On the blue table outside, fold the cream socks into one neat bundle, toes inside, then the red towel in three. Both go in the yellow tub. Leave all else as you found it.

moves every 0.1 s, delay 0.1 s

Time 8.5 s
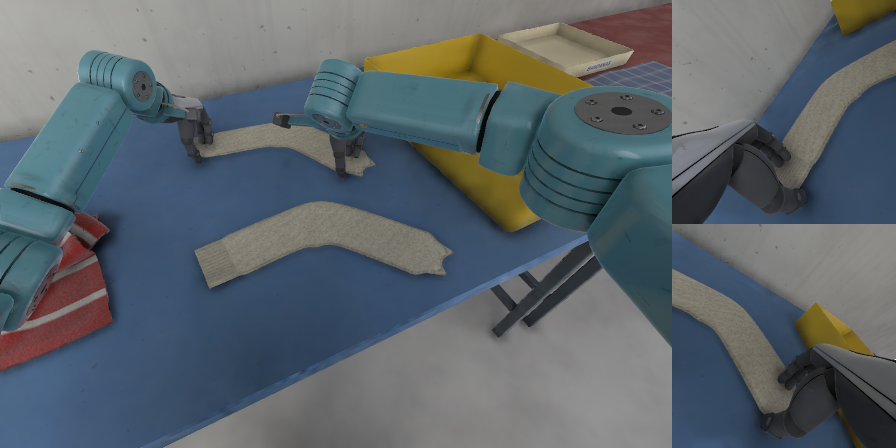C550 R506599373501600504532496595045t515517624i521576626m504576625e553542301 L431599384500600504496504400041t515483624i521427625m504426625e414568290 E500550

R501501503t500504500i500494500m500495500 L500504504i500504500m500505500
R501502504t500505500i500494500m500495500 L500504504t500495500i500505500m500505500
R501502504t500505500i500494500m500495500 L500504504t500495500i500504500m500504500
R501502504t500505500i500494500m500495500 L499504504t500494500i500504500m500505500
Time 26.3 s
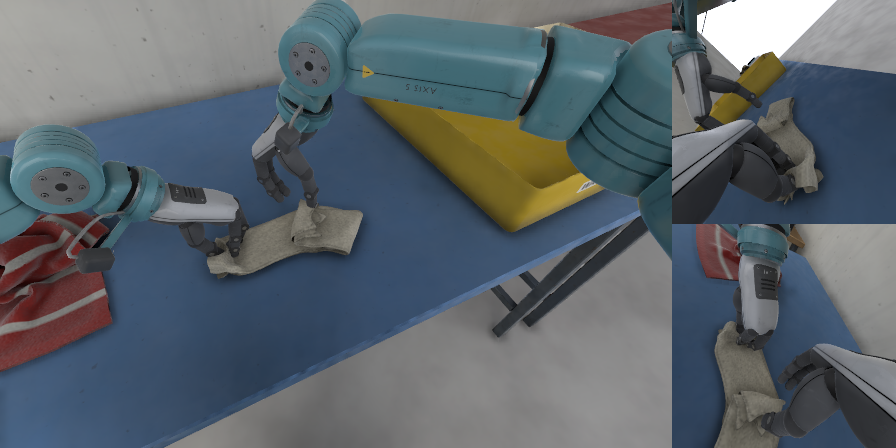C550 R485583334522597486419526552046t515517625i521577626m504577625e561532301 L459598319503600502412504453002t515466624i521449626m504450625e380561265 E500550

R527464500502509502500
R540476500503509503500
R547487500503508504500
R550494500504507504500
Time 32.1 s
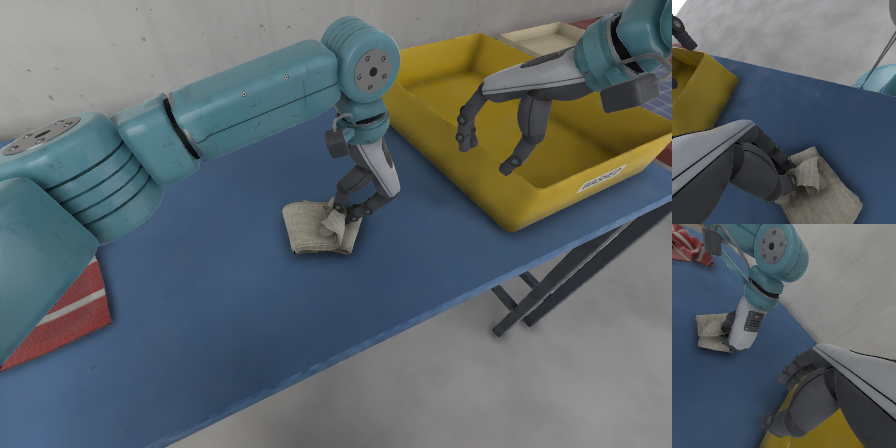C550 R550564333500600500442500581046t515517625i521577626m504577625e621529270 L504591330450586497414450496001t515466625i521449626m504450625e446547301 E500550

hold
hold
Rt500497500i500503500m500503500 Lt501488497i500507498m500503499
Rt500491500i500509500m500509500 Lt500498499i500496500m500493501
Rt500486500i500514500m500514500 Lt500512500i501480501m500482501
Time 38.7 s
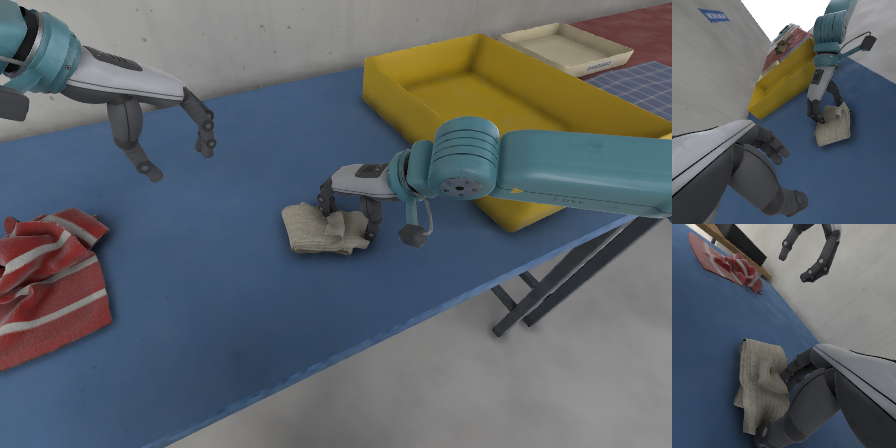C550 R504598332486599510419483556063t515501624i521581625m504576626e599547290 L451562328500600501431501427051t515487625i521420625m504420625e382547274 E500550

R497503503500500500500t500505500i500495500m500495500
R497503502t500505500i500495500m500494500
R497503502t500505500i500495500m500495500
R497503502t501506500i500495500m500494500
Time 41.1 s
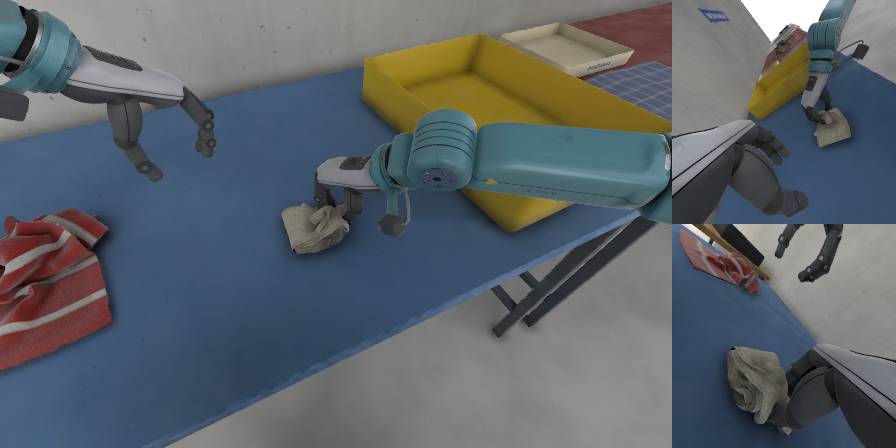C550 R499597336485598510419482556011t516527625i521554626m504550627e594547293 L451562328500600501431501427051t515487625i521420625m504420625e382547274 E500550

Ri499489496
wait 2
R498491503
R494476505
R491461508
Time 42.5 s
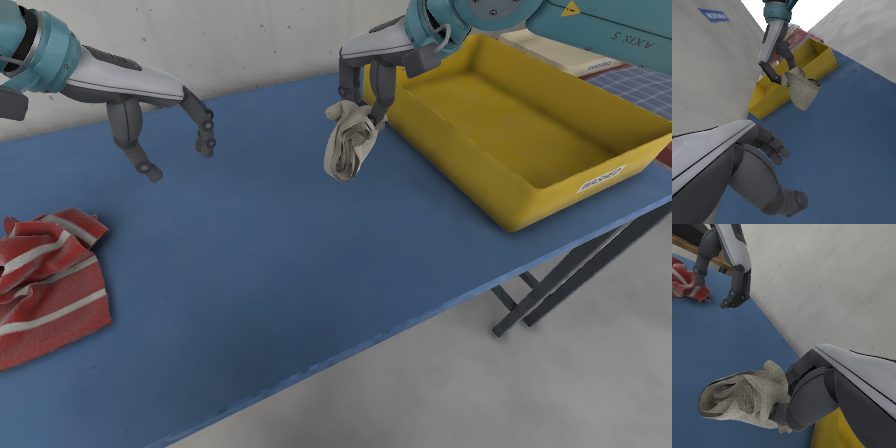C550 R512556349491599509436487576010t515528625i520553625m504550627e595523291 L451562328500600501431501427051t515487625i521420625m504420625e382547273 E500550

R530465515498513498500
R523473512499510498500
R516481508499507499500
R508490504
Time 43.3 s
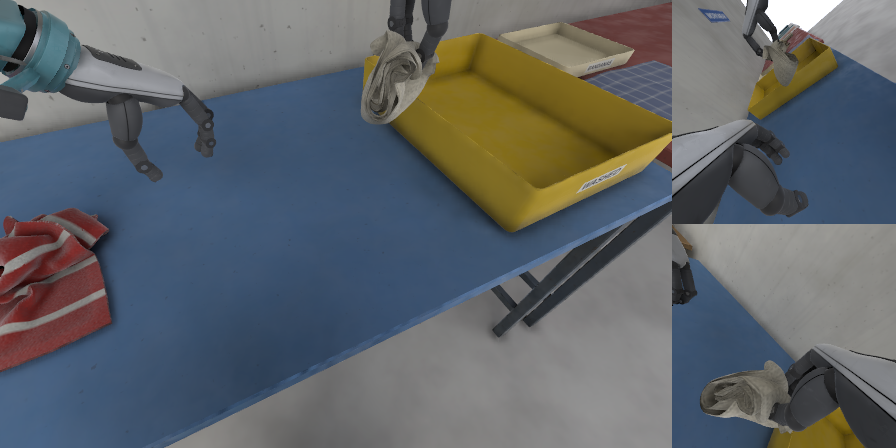C550 R523543354495600508449490585010t515528625i520553625m504550627e595517289 L452562328500600501431501427051t515487625i521420625m504420625e382547273 E500550

hold
hold
hold
hold
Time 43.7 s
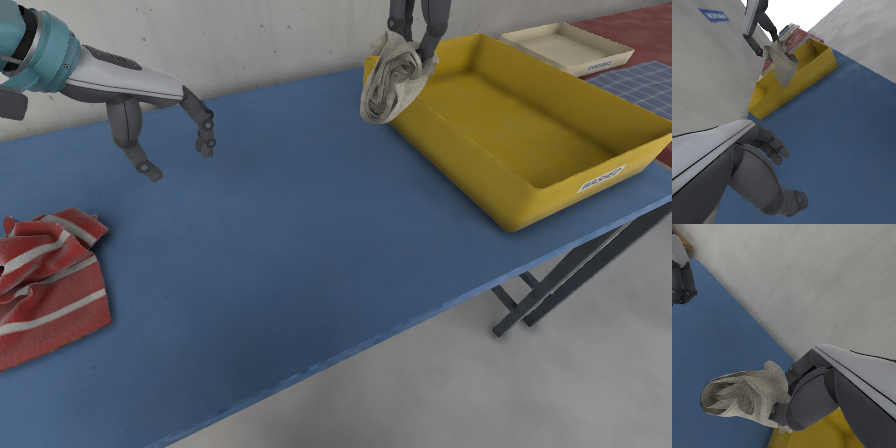C550 R523543354495600508449490585010t515528625i520553625m504550627e595517289 L452562328500600501431501427051t515487625i521420625m504420625e382547273 E500550

hold
hold
hold
hold
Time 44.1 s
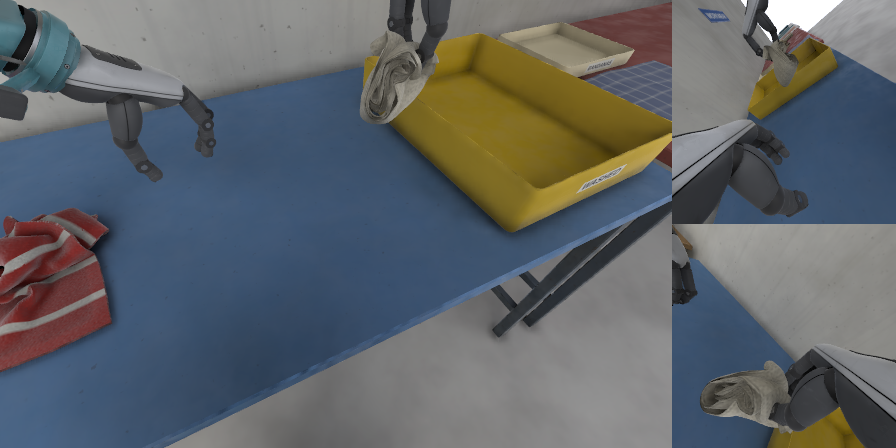C550 R523543354495600508449490585010t515528625i520553625m504550627e595517289 L452562328500600501431501427051t515487625i521420625m504420625e382547273 E500550

hold
hold
hold
hold
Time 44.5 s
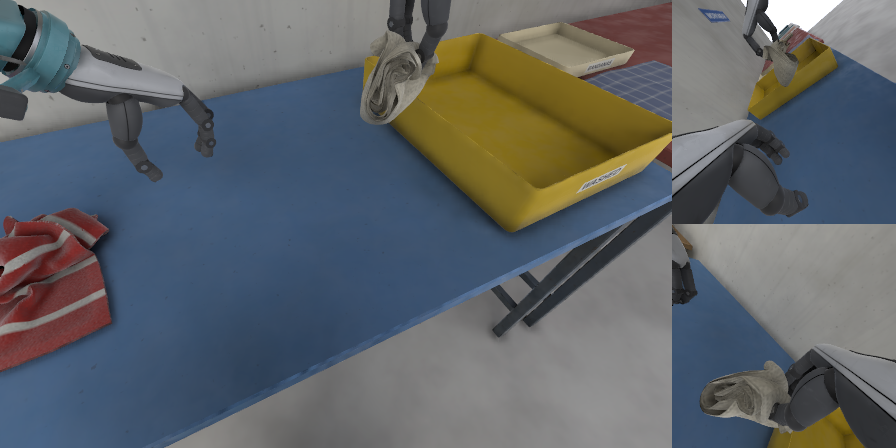C550 R523543354495600508449490585010t515528625i520553625m504550627e595517289 L452562328500600501431501427051t515487625i521420625m504420625e382547273 E500550

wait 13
R512501505501503500500
R525503511502506500500
R537505517503508501500
R543505521503509501500
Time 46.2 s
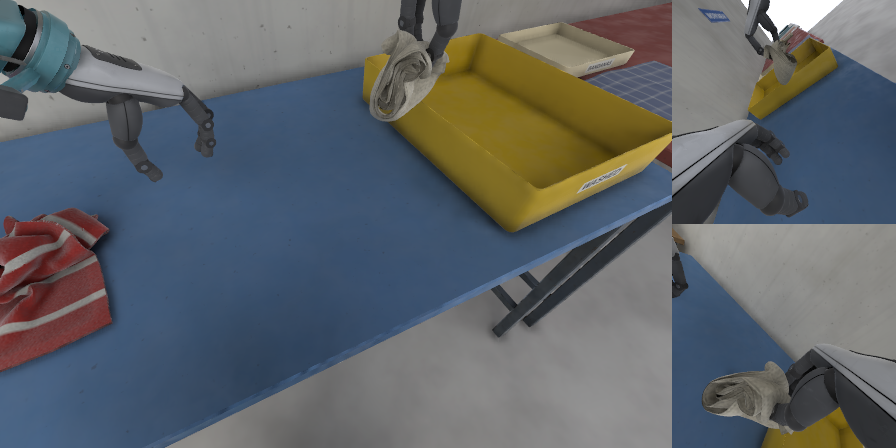C550 R530544357495599510454488588010t515528625i520553625m504550627e600519287 L452562328500600501431501427051t515487625i521420625m504420625e382547273 E500550

R547505522503510501500
R548506522503511501500
R548506522504511501500
R548506523504510501500t502518495
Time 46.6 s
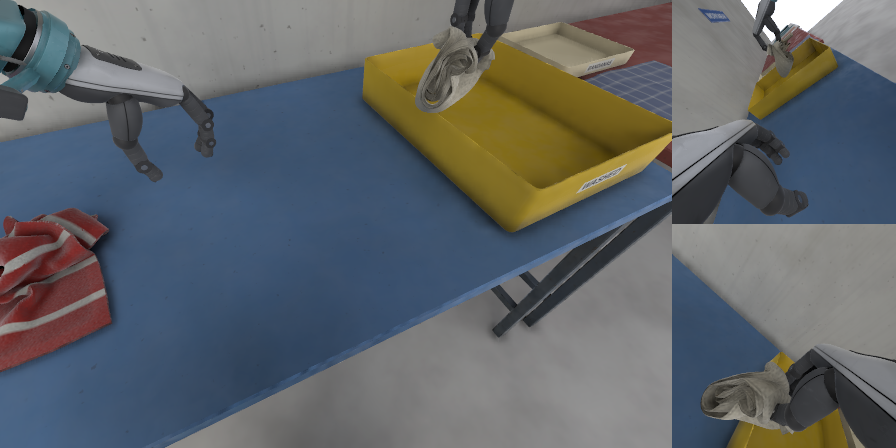C550 R550546367495599516468484593010t514528625i520553625m504551627e607523283 L452562328500600501431501427051t515487625i521420625m504420625e382547273 E500550

R548505523504510501500
R548506522504511500500
R544515520503511500500e507506495
R539525518503510501500
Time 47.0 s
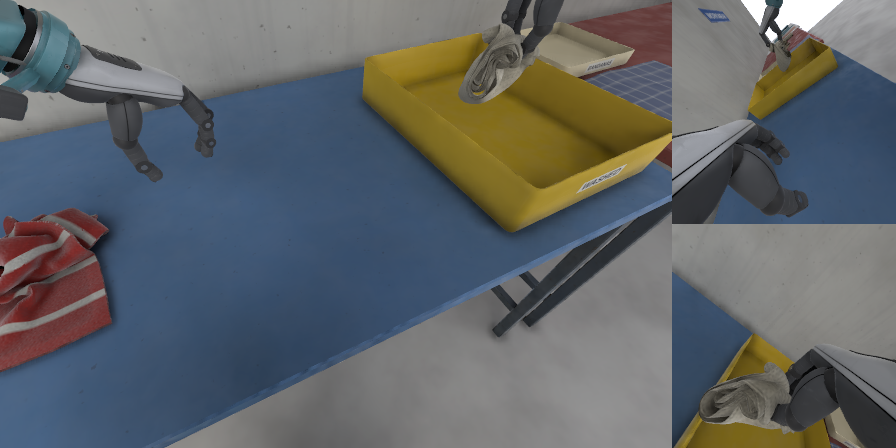C550 R568548375497598521480479596010t513528625i520553625m504551627e610525281 L451562328500600501431501427051t515487625i521420625m504420625e382547273 E500550

R527537512
R514547505501502500500
R505550499
R501548494
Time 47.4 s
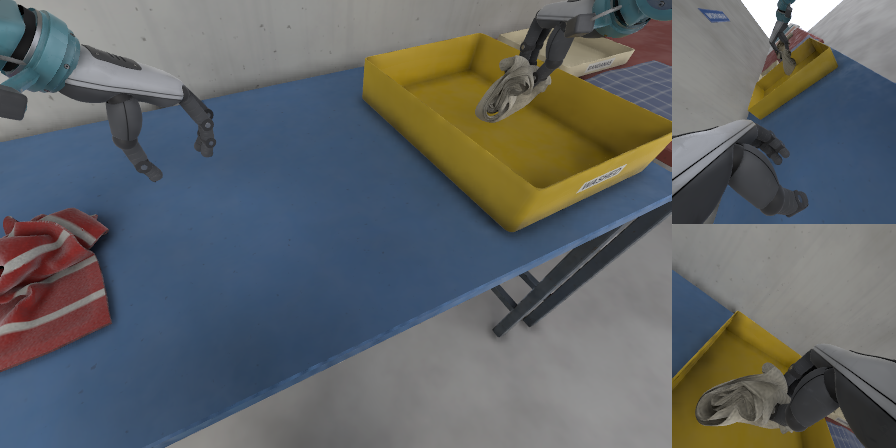C550 R581566381498597524489476597010t513528625i520553625m504551627e613533279 L451562328500600501431501427051t515487625i521420625m504420625e382547273 E500550

R501543487499500500500
R502536481498500500500
R503531476497500500500
R503528474496500500500
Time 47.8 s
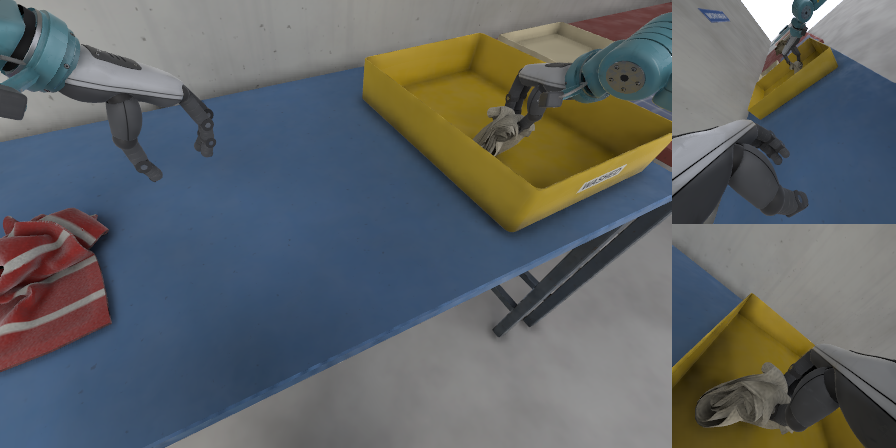C550 R581583374498598522489478597010t513528625i520553625m504551627e618540274 L452562328500600501431501427051t515487625i521420625m504420625e382547273 E500550

R503524475496500500500
R503518478
R501510487498500500500
R500503495
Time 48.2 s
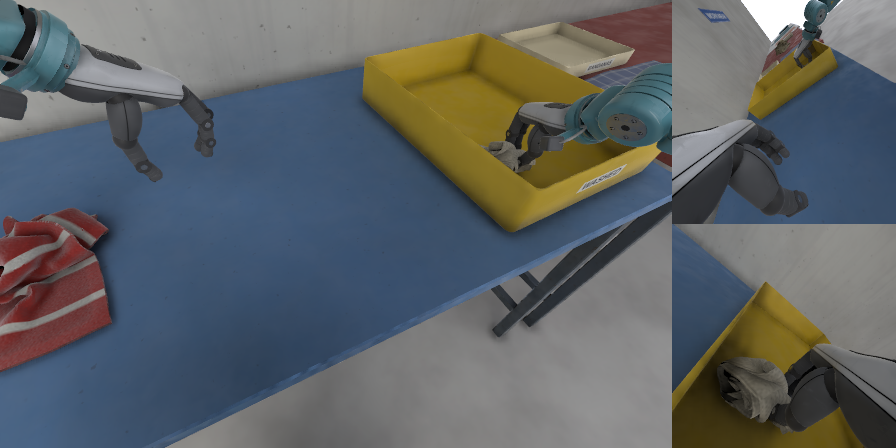C550 R582592364498598518489482598010t513528625i520553625m504551627e622542269 L452562328500600501431501427051t515487625i521420625m504420625e382547273 E500550

hold
hold
hold
hold
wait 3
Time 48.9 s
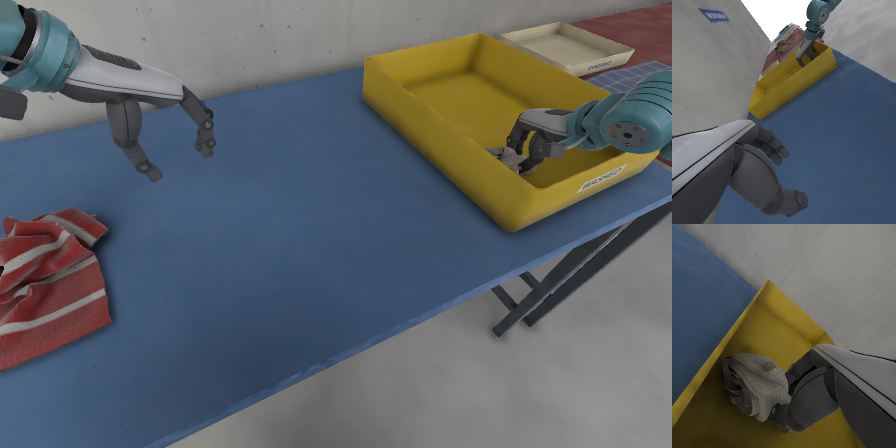C550 R582592364498598517489483598010t513528625i521553625m504551627e622542269 L452562328500600501431501427051t515487625i521420625m504420625e382547273 E500550

hold
Rt503517496i500492497m500492496
Rt503507498i501503499m500504498
Rt502493500i500514501m500516500
Rt502487500i500525500m501527498
Rt501485500i499523499m501524498
hold
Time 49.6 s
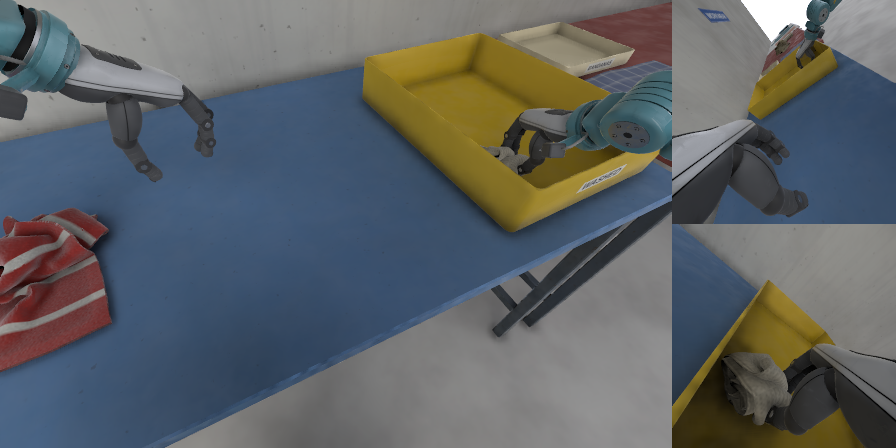C550 R582592364498598517489483598036t515520625i521571626m504570626e622542269 L452562328500600501431501427051t515487625i521420625m504420625e382547273 E500550

Rt500496500i500505500m500506500
Rm500501501
Rt500501500
Rm500499500
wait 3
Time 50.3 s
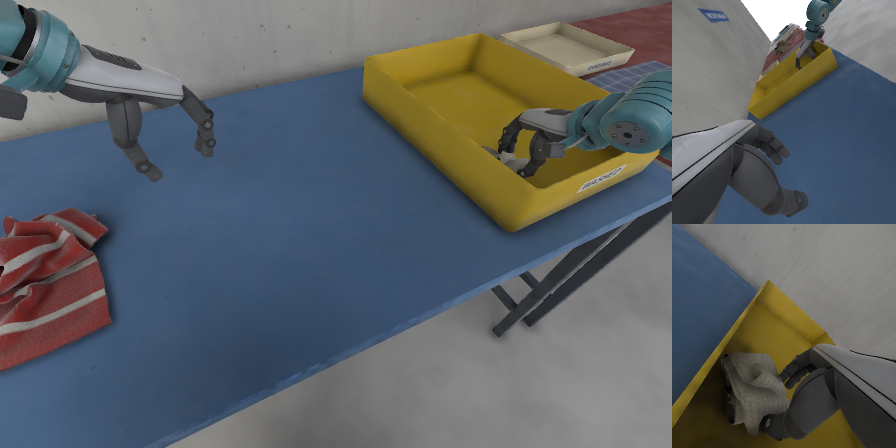C550 R582592364498598517489483598051t515514624i521580626m504579625e622542269 L452562328500600501431501427051t515487625i521420625m504420625e382547273 E500550

hold
R501497496
R502490485
R502478481
R501463491e505485492
R499453503e499481501
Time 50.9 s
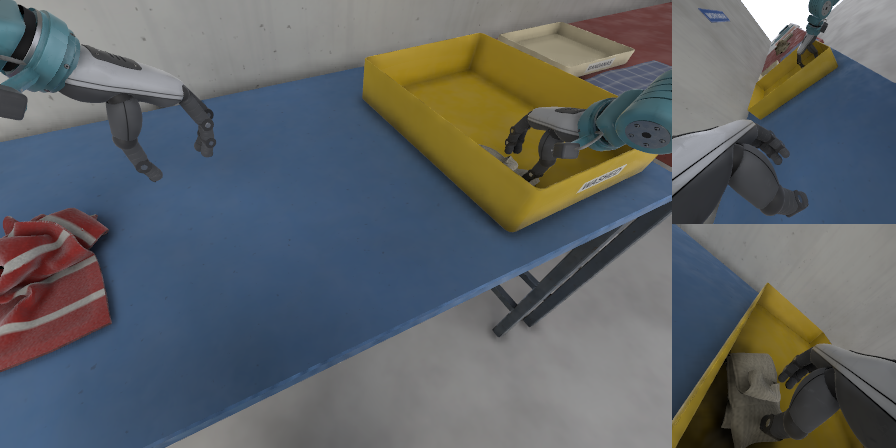C550 R583588359498598517489482598051t515514624i521580626m504579625e625540265 L451562328500600501431501427051t515487625i521420625m504420625e382547273 E500550

R498449509
R498450508 L500500500500499500500
R496454502 L501500500500497500500
R494462495499501499500 L503500500500493500500
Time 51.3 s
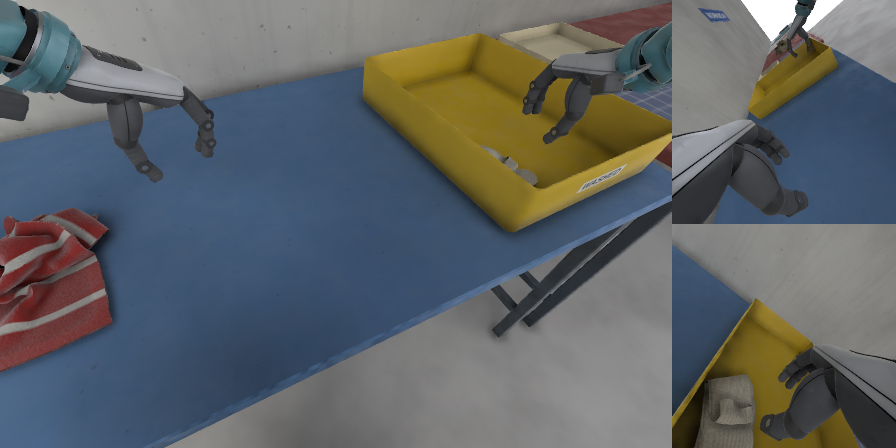C550 R582565361498598517489483598051t515514624i521580626m504579625e623531267 L452562328500600501432501427051t515487625i521420625m504420625e382547273 E500550

R492475490497502499500 L506500501500488500500
R492485486496502500500 L508500501500484500500
R492491482496503500500 L508499501500482500500
R492492479496503500500 L508499501500481500500
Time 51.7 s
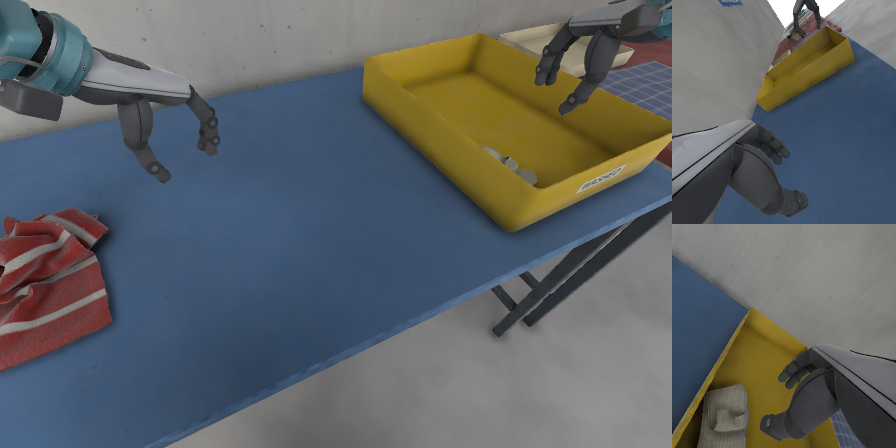C550 R579555356499599513492487599051t515514624i521580626m504579625e622528268 L454562328500600500447501415051t515487625i521420625m504420625e385546276 E500550

R491494478495503500500 L508500501500481500500
R491494478495503500500 L508500501500482500500
R490494478495503500500 L508499500500482500500
R490494478496502499500 L508500500500482500500
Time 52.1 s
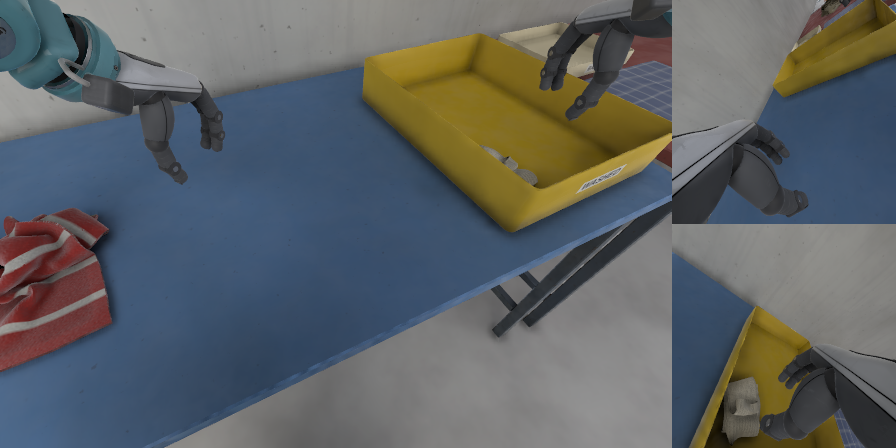C550 R575552347500600507496493600051t515514624i521580626m504579625e623526266 L457562329500600500472500404051t515487625i521420625m504420625e390545281 E500550

R491494479496502499500 L507500501500483500500e514493512
R492495482496502500500 L506500501500485500500e513492511
R494496487497502500500e499493498 L505499500500488500500e510492508
R496498492498501500500 L503500500500493500500e507493505
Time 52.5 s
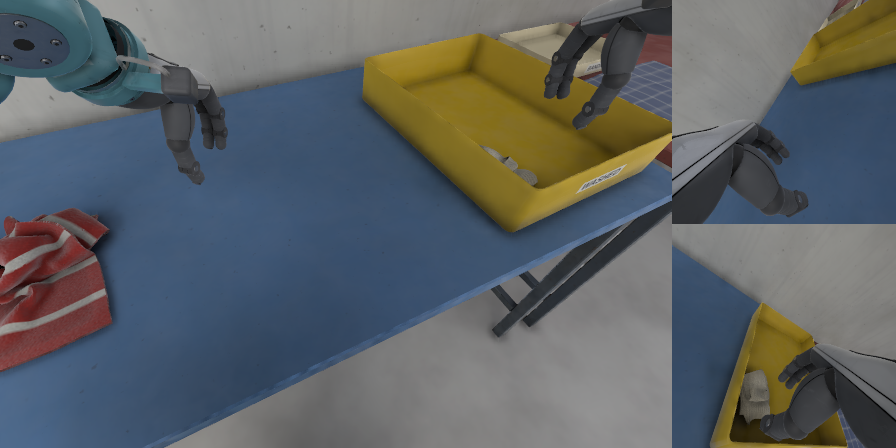C550 R572550338500600502499498600051t515514624i521580626m504579625e623523265 L460562329500600500496501400051t515487625i521420625m504420625e395542286 E500550

R498499496
hold
L501500501499500500500
L501500500
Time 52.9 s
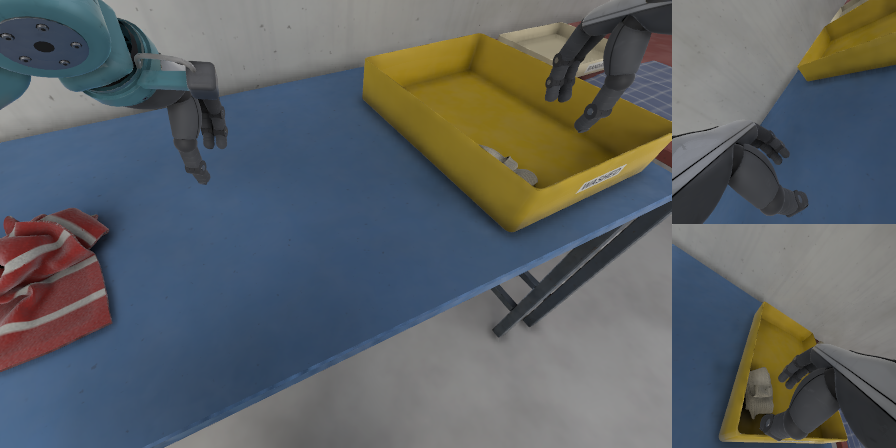C550 R571549337501600500500500600051t515514624i521580626m504579625e623523265 L461562329500600501500501400051t515487625i521420625m504420625e395541286 E500550

L500500500
R500500500 B500501502
B498504512
B496509527
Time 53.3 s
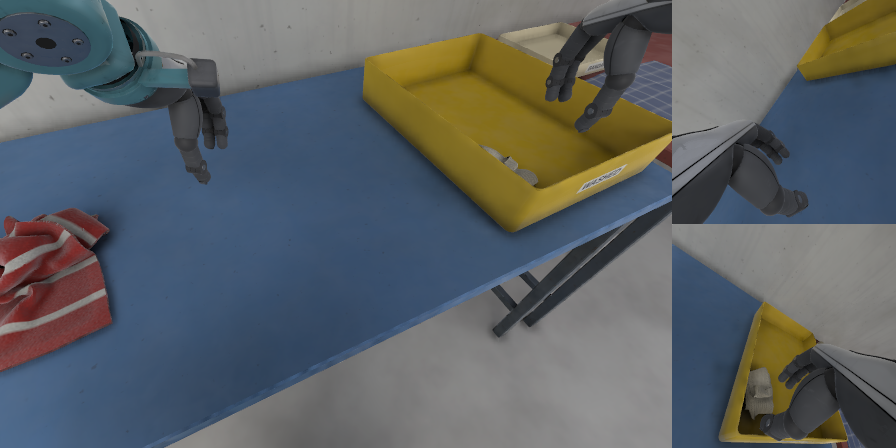C550 R571549337500600500500500600051t515514624i521580626m504579625e622523266 L461562329500600500500500400051t515487625i521420625m504420625e394541285 E500550

B493515543
B491519555
B489522563
B488523568
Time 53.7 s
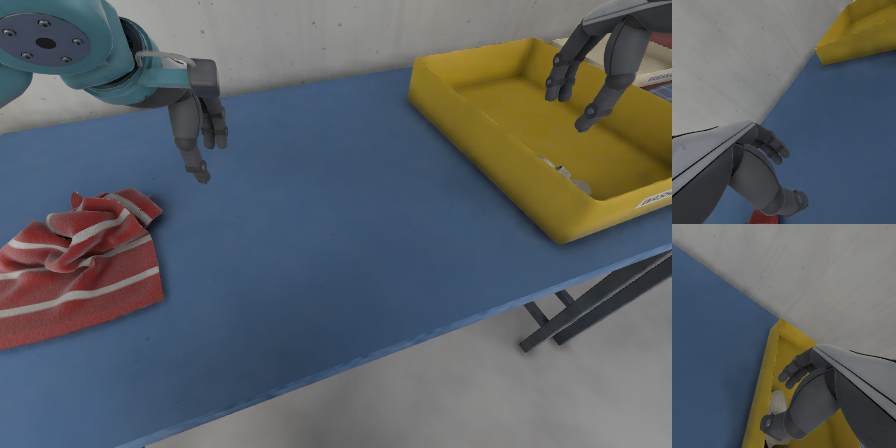C550 R571549337500600500500500600051t515514624i521580626m504579625e623523265 L461562329500600500500500400051t515487625i521420625m504420625e395541286 E500550

B488523569
B489522565
B490520558
B492516548
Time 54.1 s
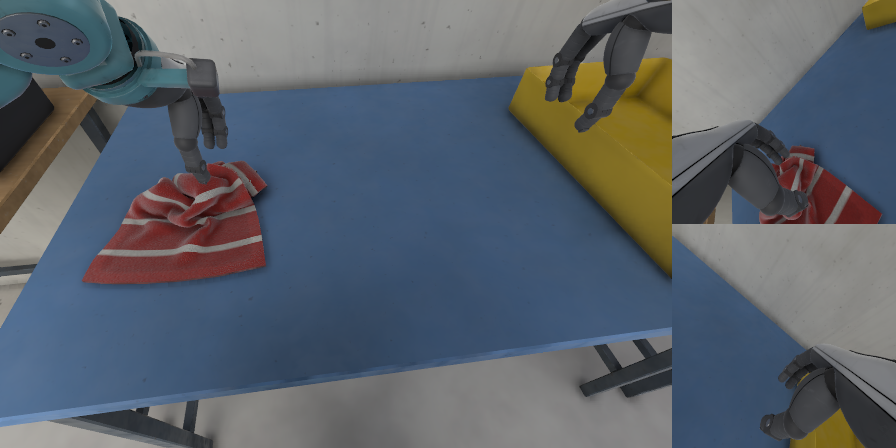C550 R571549337501600500500500600051t515514624i521580626m504579625e621523267 L461562329500600500500500400051t515487625i521420625m504420625e393541284 E500550

B495511535
B497506519
hold
hold
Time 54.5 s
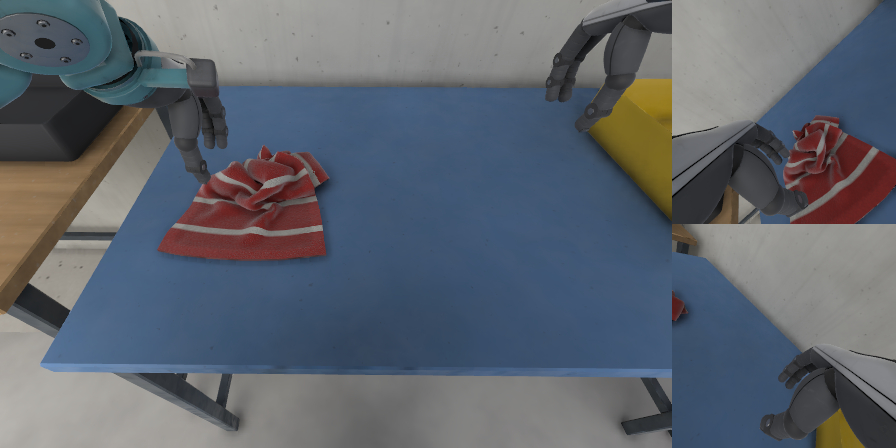C550 R571549337501600500500500600051t515514624i521580626m504579625e623523265 L461562329500600500500500400051t515487625i521420625m504420625e396541286 E500550

hold
hold
hold
hold
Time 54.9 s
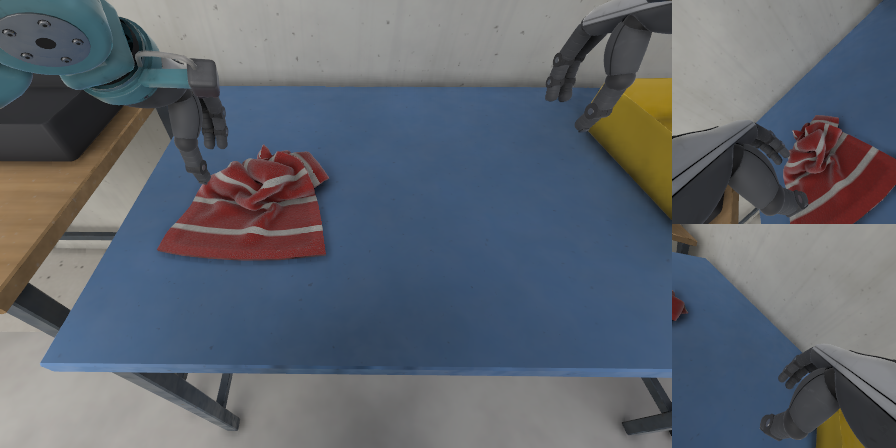C550 R571549337501600500500500600051t515514624i521580626m504579625e623523265 L461562329500600500500500400051t515487625i521420625m504420625e395541286 E500550

hold
R489504498t500496500i500504500m500505500 L497502499t500504500i500496500m500496500
R477508496 L493504499
R465512495t500496500m500504500 L488507499
R457514493501501500500 L486509498501501500500
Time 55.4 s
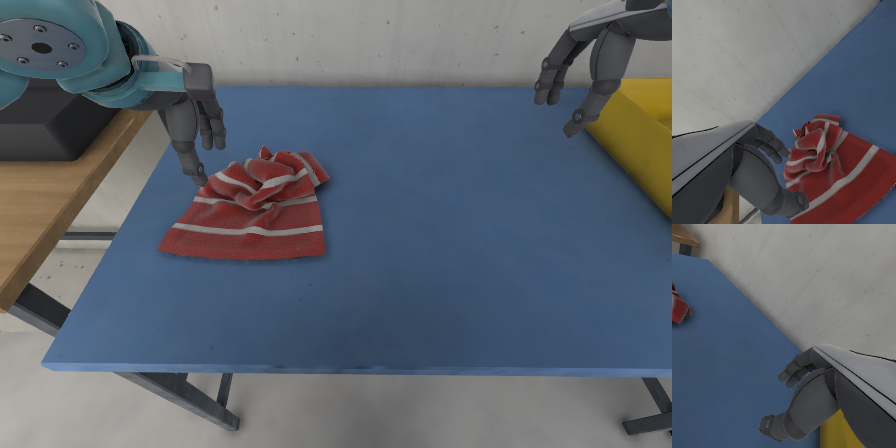C550 R565552336500600501500499600057t515511624i521583626m504583625e620522269 L459563329500600500500500400058t515489625i521417625m504417625e393542284 E500550

R453516492 L485509497
R451517492 L485509497
R451517492500501500500e470493527 L485509498501501500500
R451517492 L485510498
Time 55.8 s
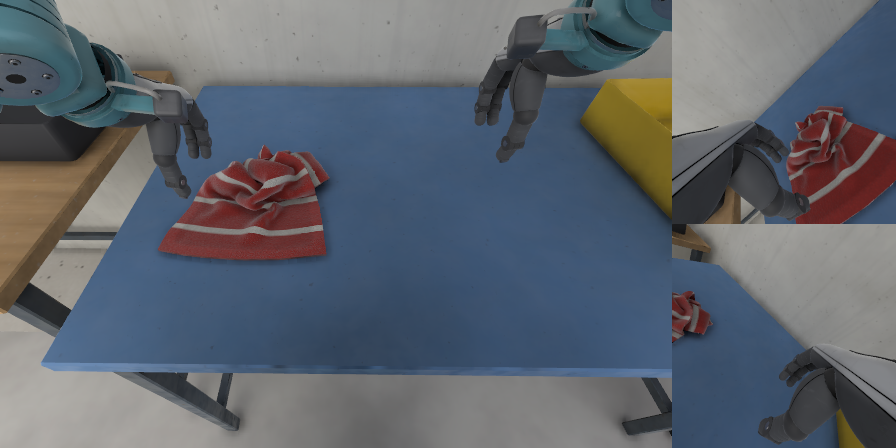C550 R547558333500600501501499600059t515510624i521583626m504584625e613522278 L453566328500600501499501400059t515490625i521416625m504416625e388544280 E500550

R451517491501500500500 L484509497
R451517492501500500500 L485509497
R451517492 L486509498501500500500
R451517492 L487510498501501500500
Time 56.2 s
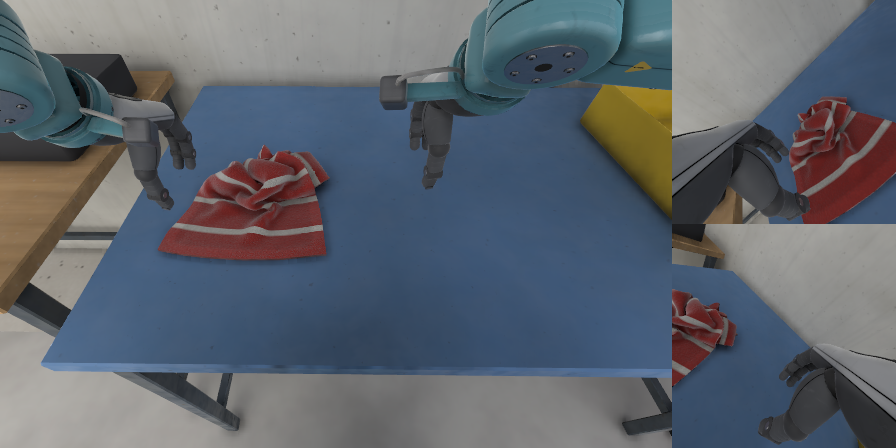C550 R523566329501600502502498600059t515510624i521583626m504584625e593520291 L446571327500600502498502400059t515490625i521416625m504416625e381547272 E500550

R452517492501501501500 L488510498
R452517492 L488510498
R452519492501501500500 L489510498501501500500
R455523493 L489513498
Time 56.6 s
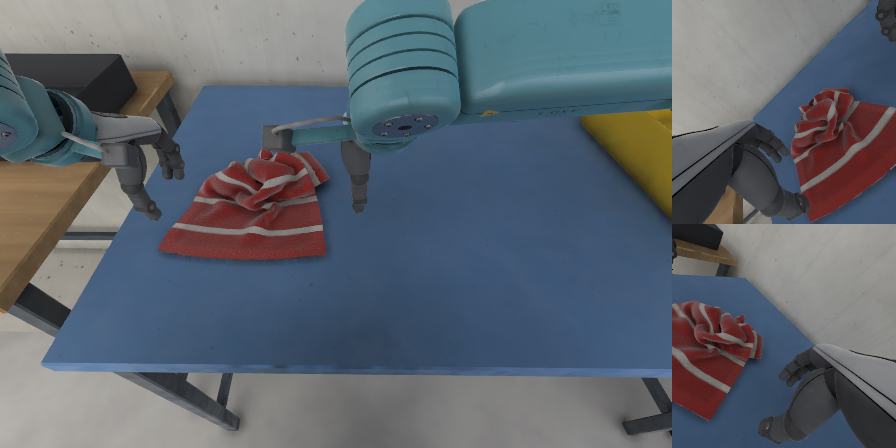C550 R503573325500600503503497600059t515510624i521583626m504584625e572523298 L441575326500600503497503400059t515490625i521416625m504416625e377548266 E500550

R465531494 L487525498
R477537496 L486536498
R489536498 L491536498
R496528500 L497529499
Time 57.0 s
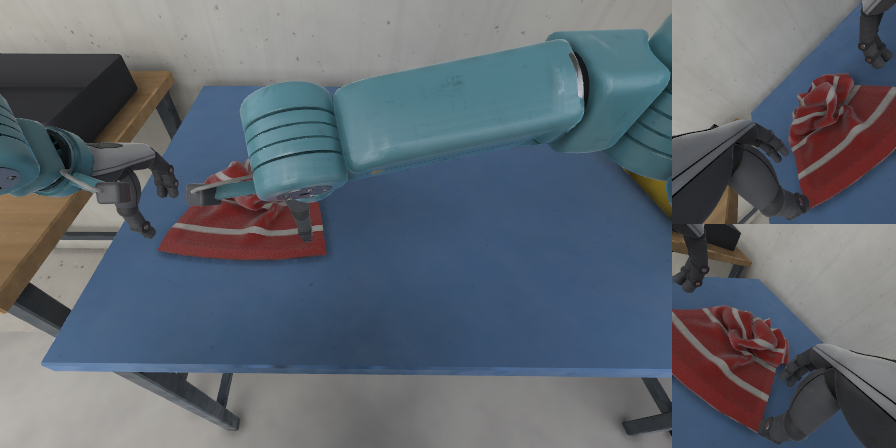C550 R489587323501600503503497600059t515510624i521583626m504584625e561530301 L436587325500600503497503400059t515490625i521416625m504416625e373551259 E500550

R500516500 L500517500
hold
hold
hold
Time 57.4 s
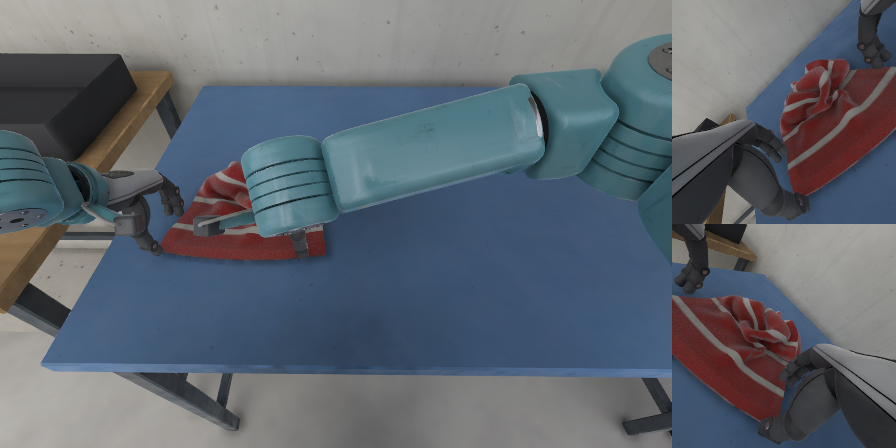C550 R489593323500600503503497600059t515510624i521583626m504584625e560533301 L435593325500600503497503400059t515490625i521416625m504416625e373553258 E500550

hold
hold
hold
L501500501
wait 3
R499509498t500506500i500495500m500495500 L499508497t500495500i500505500m500505500
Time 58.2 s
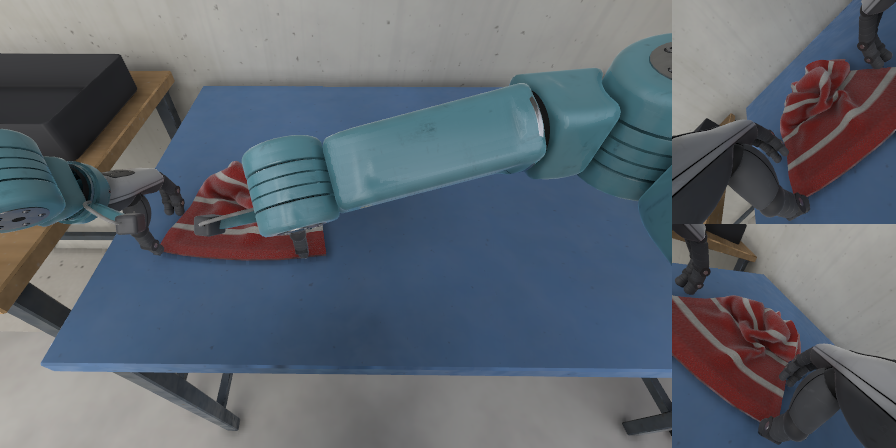C550 R489592323500600503503497600059t515510624i521583626m504584625e560533301 L435593325500600503497503400059t515490625i521416625m504416625e374553258 E500550

R499517497501501500500 L498516496501500500500
R499518498m500495500 L499518497t500495500i500505500m500505500
R500513499t500504500i500495500m500495500 L500513499t500496500i500505500m500505500e499500498
R500507501t500504500i500495500m500495500 L500507501t500496500i500505500m500505500
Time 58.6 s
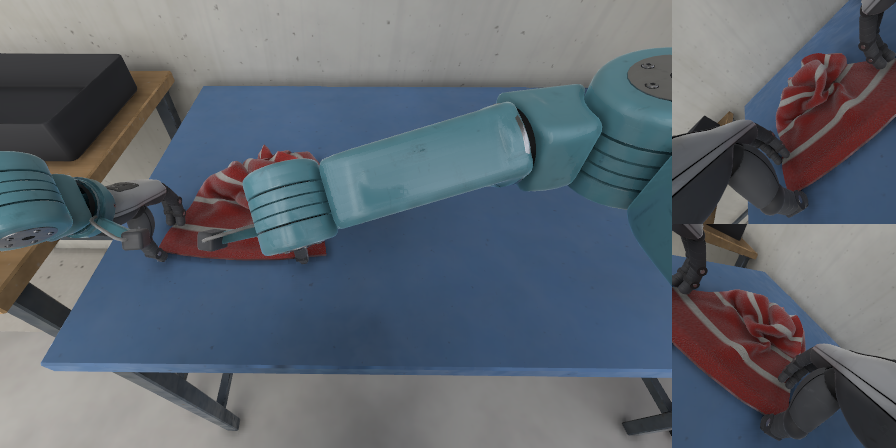C550 R489598322500600504504496600049t515516624i521579626m504579625e559536301 L435598324500600504497504400049t515486625i521421625m504421625e373554256 E500550

R500503503i500494500m500495500 L499504502i500505500m500505500
R500503504t500504500i500494500m500495500 L500504504t500495500i500505500m500505500
R500503504t500504500i500494500m500495500 L500504504i500505500m500504500
R500503504t500505500i500494500m500495500 L499504504i500505500m500504500
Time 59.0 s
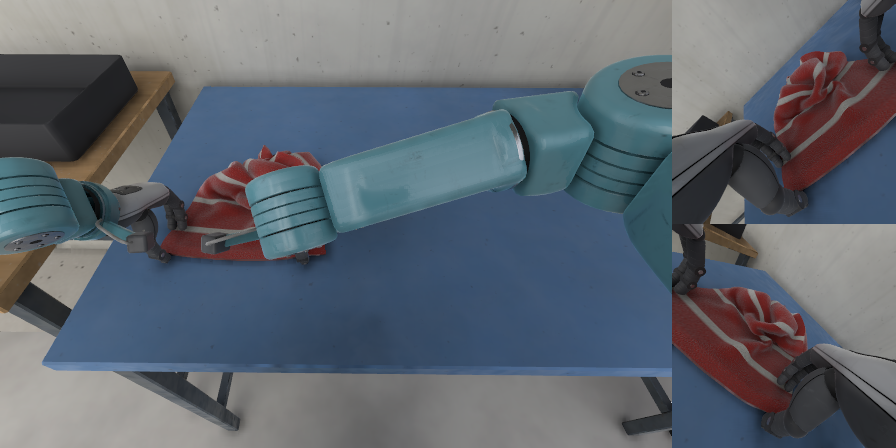C550 R488599323500600504504496600041t515517625i521572626m504573625e559536301 L435599325500600504497504400043t515486625i521427625m504427625e373554258 E500550

R500503504t500505500i500494500m500495500 L499504504t500494499i500505500m500504500
R500503503t500505500i500494500m500495500 L500504504i500505500m500504500
R501503503t500506500i500493500m500495500 L500504504t500494500i500505500m500504501
R501503504t500506499i500493499m500495500 L500503503t500495500i500504500m500504501
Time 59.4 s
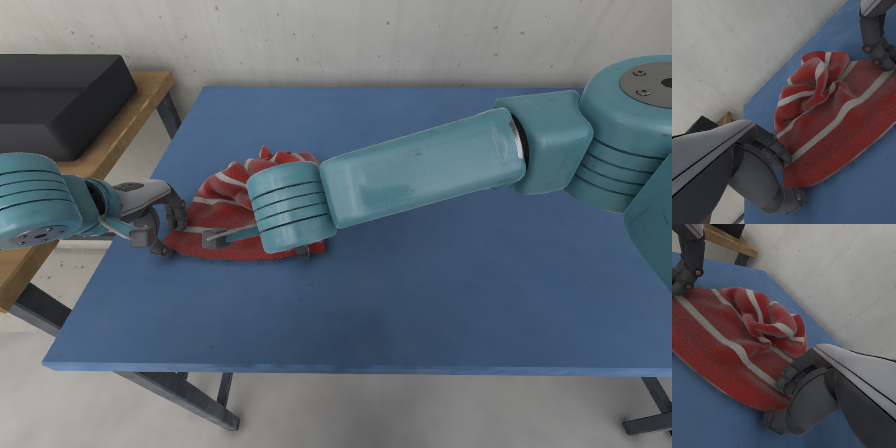C550 R488599325500600504504496600031t515521625i521566626m504567625e559536301 L435599327500600504497504400034t515482624i521433625m504433625e374554258 E500550

R500503504t500506499i500493499m500495500 L500503503t500495500i500504500m500504500
R500503503t500505500i500494500m500496501 L500504504t500494500i500505500m500505500
R500503503t500504500m500496500 L499503504t500495500i500504500m500505500
R501503503t500504500i500495500m500496500 L499503503t500494500i500504500
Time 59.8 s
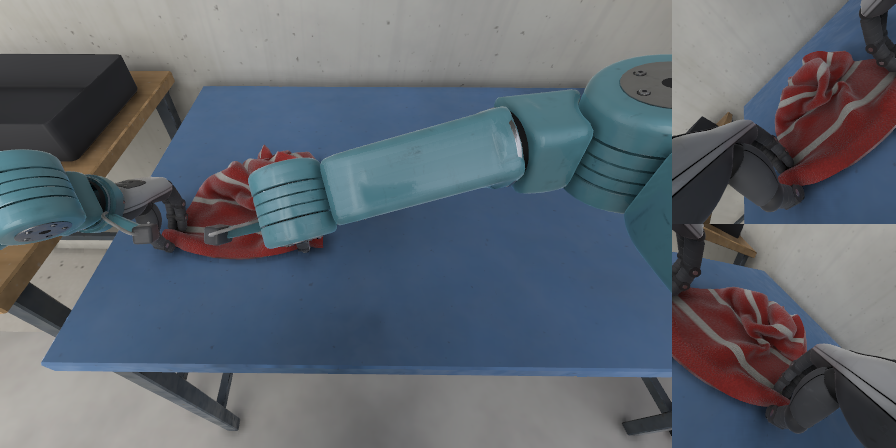C550 R488599326500600505504495600017t515528624i521559626m504561625e559536301 L435599328500600505497505400023t515477624i521439625m504439625e374554259 E500550

R501503503t500505500i500494500m500495500 L500504503t500494500i500504500m500504500
R500503503t500505500i500495500 L500503503t500494500i500504501m500504501
R500503503t500505500i500494500m500496501 L500503503t500494500i500504501m500504501
Ri500494499m500496501 Lt500494500i500504500m500504500
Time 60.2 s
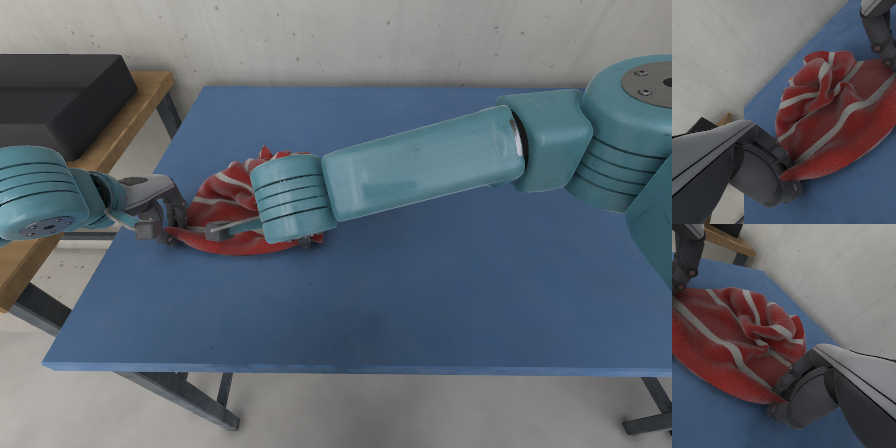C550 R489599327500600505504495600009t514530625i521553626m504555625e559536301 L435599330500600505497505400012t515471625i521444625m504444625e375555260 E500550

Rt501502499i500494498m500495500 Lt500494500i500506500m500505500
Rm500495500 L499504500t501492499i500506499m500505500
Ri500498499m500495499 Lt501491499i500506499
Rt502508498i500497499m500500499 Lt501496499i500502499m500505500
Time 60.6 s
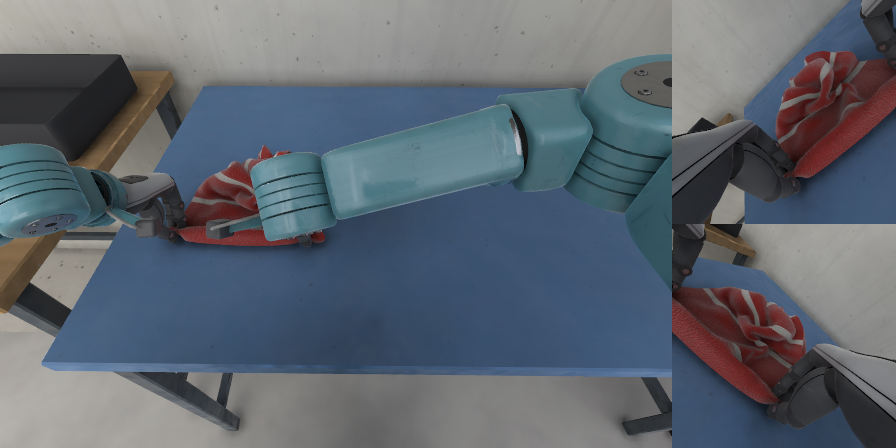C550 R489599328500600505504495600006t514529625i521550625m504550625e559536301 L435598330500600505497505400005t514468625i521448626m504448625e375555260 E500550

Rt502514497i499494498m500499499 Lt501492498i499504498m500501499
Rt503519495i499490496m500498498 Lt502486496i499508497m500503498
Rt503518495 Lt503479494i499510496m500504498
Li499510496m500505498
